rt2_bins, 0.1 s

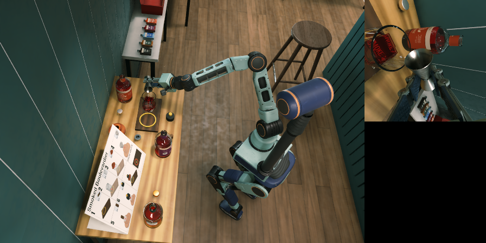R 698 231 1002, 83 18 -53, 45 36 82, 26. Base. Camera -99 1011 2330, 31 -45 -84, -75 -65 7

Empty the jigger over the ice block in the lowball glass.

0 125 125 126 159 137 110 255 128 128 128
